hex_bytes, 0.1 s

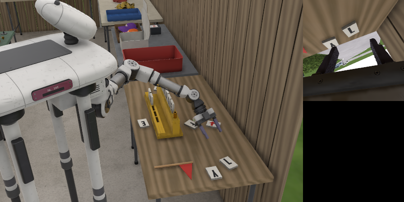R 304 1004 1370, 45 66 -60, 88 -25 40, 70. Base. Camera 1120, -1 51 86, 100 2 0

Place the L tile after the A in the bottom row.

7E28198DF8517F37375D4800800800
